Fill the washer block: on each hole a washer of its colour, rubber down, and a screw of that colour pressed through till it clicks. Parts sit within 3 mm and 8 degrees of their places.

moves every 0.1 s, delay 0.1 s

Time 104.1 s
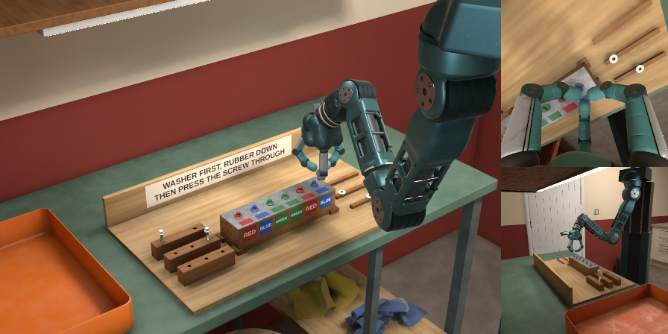C529 R540717633497599516587510452011t500486635i512507635m488507635e572700563

R517486504517511506500t500484502i514508500m486508500
R517488505518510506500t500485506i516509508m484509508
R517489505518510507500t500483513i513508513m487507513
R517489506517510508500t500483514i515509514m485509514
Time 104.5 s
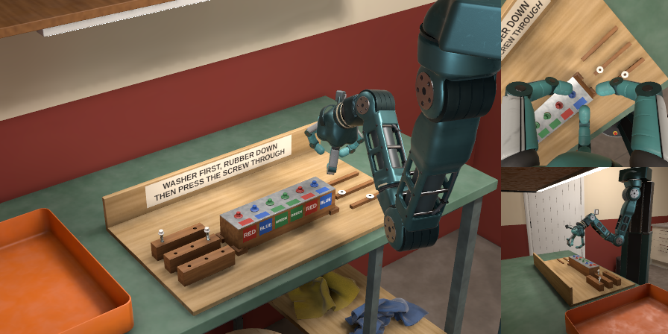C529 R547710635494591541577530444045t500469639i526515638m474515638e576704552

R518490506517509509500t500483509i516509509m484509509
R518490506517508509500t500483503i516509504m484509504
R520490507517508509500t500482500i516509501m484509501
R521489507516508510500t500482500i516509500m484509500
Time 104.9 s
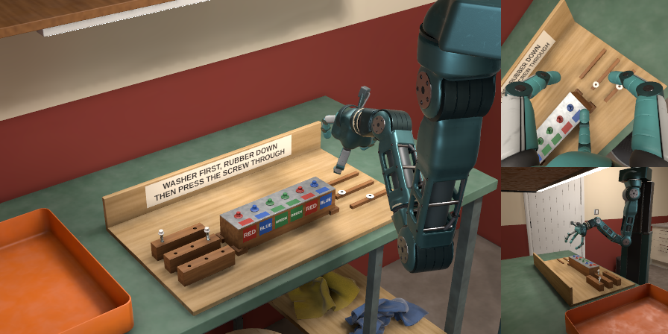C529 R554705638490577563565553445090t500447653i546527653m454527653e580707538

R520491507514506509500t500482500i516509500m484509500
R518492507511505507500t500486500i516509499m484509499
R514494506508503505500t500489500i512507499m488507499
R509496503505502503500t500491499
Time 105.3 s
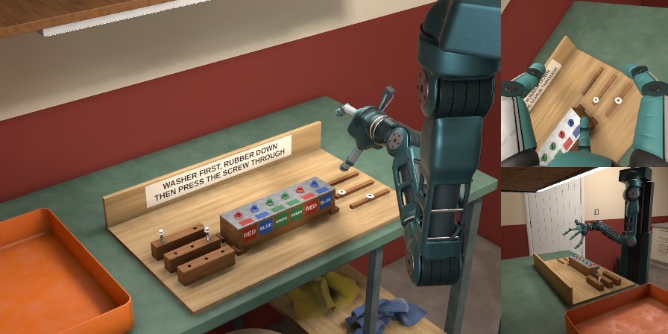C529 R563701641488561578552571452137t500423653i566538653m434538653e582707529

R505499501t500496500
hold
hold
hold
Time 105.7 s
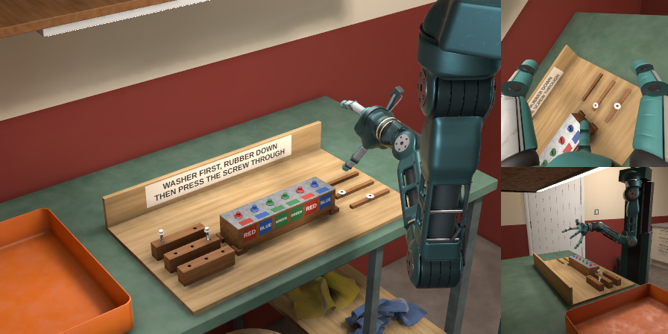C529 R566700642488557581549574455148t500416653i573542652m427542652e581707527

hold
hold
hold
hold
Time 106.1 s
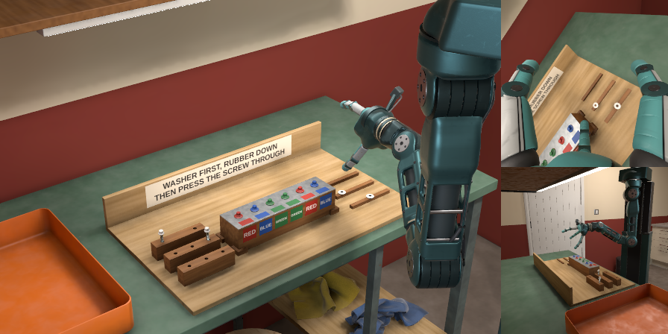C529 R566700642488557581549574455148t500416653i573542652m427542652e581707527

hold
hold
hold
hold
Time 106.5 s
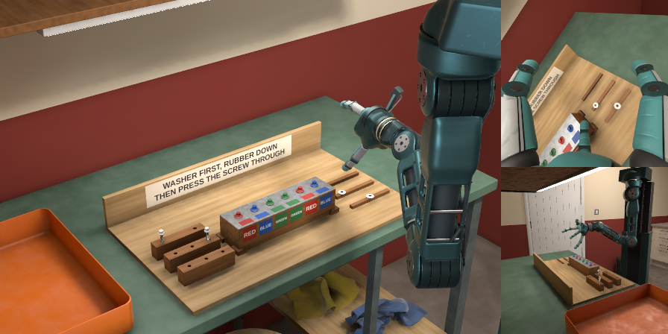C529 R566700642488557581549574455148t500416653i573542652m427542652e581707527

done
